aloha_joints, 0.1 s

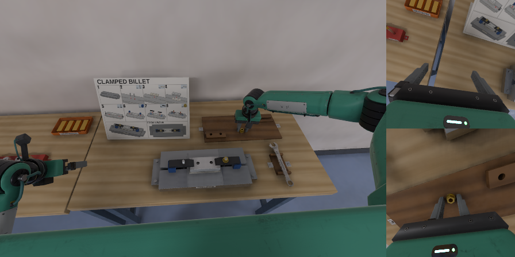R joints 79 43 -110 84 -96 62 -127, 626 -296 874, 1 0 -100, 15 99 0, 31. L joints -19 34 24 137 -143 91 13, 410 430 1003, 51 3 -86, 6 -100 0, 110. Torso joints 759. Base. Head -4 52. Camera 129 -5 1543, 61 -4 -79, -7 -100 0
[-0.330, 0.588, 0.410, 2.398, -2.487, 1.592, 0.234, 1.00, 1.385, 0.746, -1.914, 1.462, -1.683, 1.081, -2.224, 0.28, 0.759, 0.000, 0.000, 0.000, -0.069, 0.907]

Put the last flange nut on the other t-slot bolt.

[-0.330, 0.588, 0.410, 2.398, -2.487, 1.593, 0.234, 1.00, 1.385, 0.745, -1.914, 1.461, -1.682, 1.082, -2.225, 0.00, 0.759, 0.000, 0.000, 0.000, -0.066, 0.907]
